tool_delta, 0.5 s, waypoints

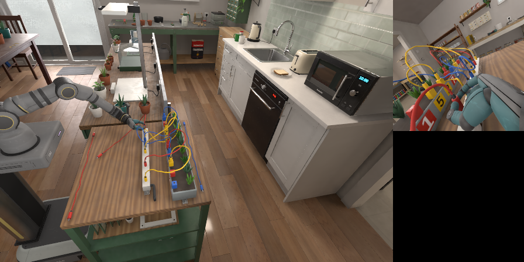R -262 723 914, 96 27 13, 13 1 -99, 2, tips 16 28 90, 16 47 92, 6 37 53. Base. Camera 1595, 4 63 78, 100 -6 0

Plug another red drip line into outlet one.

R485500503499504497498t501514494i502486490m500500500 B500500500
